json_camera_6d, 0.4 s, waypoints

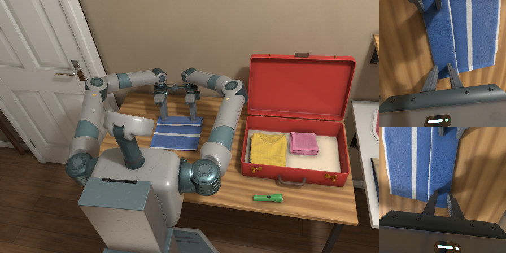R 23 -53 1804, 9 80 59, 19 -60 78, 30. L -142 -57 1834, 8 80 59, -20 60 -78, 31. Base. Camera 2050, -11 -69 -72
{"right": {"position": [0.023, -0.053, 1.804], "rotation": [-0.978, -0.047, 0.203, 0.191, -0.599, 0.778], "gripper": 0.030}, "left": {"position": [-0.142, -0.057, 1.834], "rotation": [0.977, 0.058, -0.204, -0.198, 0.597, -0.778], "gripper": 0.031}, "base": [0.000, 0.000, 0.000]}

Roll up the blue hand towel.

{"right": {"position": [0.024, -0.045, 1.807], "rotation": [-0.978, -0.048, 0.203, 0.191, -0.592, 0.783], "gripper": 0.015}, "left": {"position": [-0.142, -0.049, 1.838], "rotation": [0.977, 0.058, -0.204, -0.198, 0.595, -0.779], "gripper": 0.015}, "base": [0.000, 0.000, 0.000]}
